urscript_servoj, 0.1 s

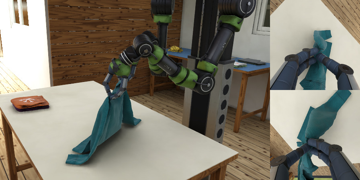R joints -30 -8 140 -41 -89 -134, 437 -123 279, 30 0 -95, -84 48 -26, 0, tips 0 -18 142, 12 -7 143, -12 -5 144. L joints -17 18 108 21 -79 139, 618 28 278, 30 0 -96, 51 -85 16, 0, tips 0 11 144, 12 -1 146, -12 -2 146. Torso joints 711. Base. Camera 1201 813 609, -64 -71 -30, -75 66 3
servoj([-0.5223, -0.1481, 2.4384, -0.7070, -1.5557, -2.3344]) # right
rq_move(255) # right
set_thumb([0.000, -0.018, 0.142]) # right
set_index([0.012, -0.007, 0.143]) # right
set_middle([-0.012, -0.005, 0.144]) # right
servoj([-0.2959, 0.3217, 1.8796, 0.3741, -1.3833, 2.4244]) # left
rq_move(255) # left
set_thumb([0.000, 0.011, 0.144]) # left
set_index([0.012, -0.001, 0.146]) # left
set_middle([-0.012, -0.002, 0.146]) # left
set_torso([0.711])
set_base([0.000, 0.000, 0.0000])

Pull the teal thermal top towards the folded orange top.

servoj([-0.4978, -0.0676, 2.4667, -0.6731, -1.5917, -2.4583]) # right
set_thumb([0.000, -0.002, 0.136]) # right
set_index([0.012, -0.017, 0.136]) # right
set_middle([-0.012, -0.017, 0.136]) # right
servoj([-0.2836, 0.3406, 1.9539, 0.3325, -1.4310, 2.5251]) # left
set_thumb([0.000, -0.010, 0.133]) # left
set_index([0.012, 0.016, 0.136]) # left
set_middle([-0.012, 0.014, 0.137]) # left
